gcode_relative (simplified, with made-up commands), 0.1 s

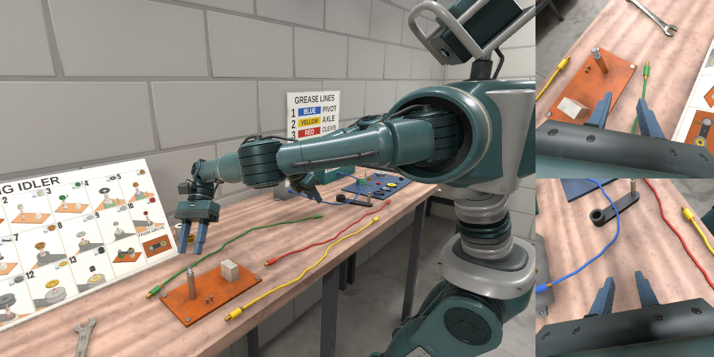R 474 1 70, -12 -58 -81, -98 20 0, 34. L 476 510 75, -33 51 -79, 93 33 -18, 41. Base. Camera -133 823 451, 69 -67 -29, -70 -71 -3

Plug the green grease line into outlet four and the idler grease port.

M100 (base) -3.5 13.3 0.0
